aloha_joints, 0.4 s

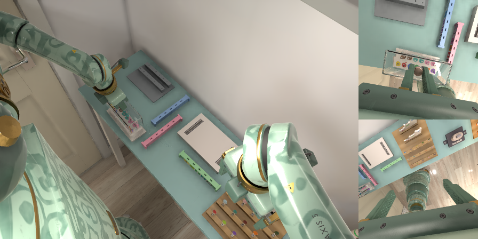R joints 113 31 -103 111 -104 98 -133, 398 -107 368, 0 0 -100, 0 -100 0, 110. L joints 4 78 -37 128 67 -76 84, 303 371 123, 20 3 -98, 19 -98 0, 19. Torso joints 439. Base. Camera 211 -182 932, 25 43 -87, 88 -48 1
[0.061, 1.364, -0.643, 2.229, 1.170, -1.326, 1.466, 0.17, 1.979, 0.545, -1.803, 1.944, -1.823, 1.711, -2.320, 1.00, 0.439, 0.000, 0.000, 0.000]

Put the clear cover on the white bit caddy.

[0.035, 1.284, -0.673, 2.151, 1.074, -1.289, 1.434, 0.12, 1.979, 0.545, -1.803, 1.944, -1.823, 1.711, -2.320, 1.00, 0.439, 0.000, 0.000, 0.000]
